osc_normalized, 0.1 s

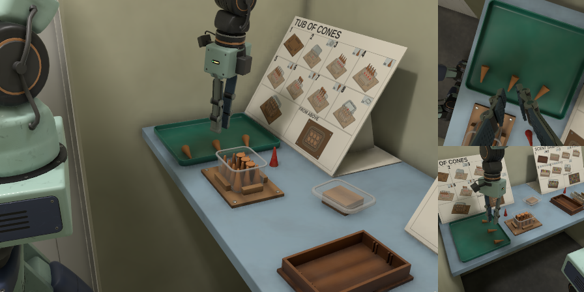R 437 274 80, -8 9 -99, 78 63 0, 23. Camera 128 -667 476, 28 86 -42, 95 -31 0

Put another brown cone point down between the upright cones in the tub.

[-0.001, 0.044, -0.013, -0.065, -0.026, -0.203, 0.67]
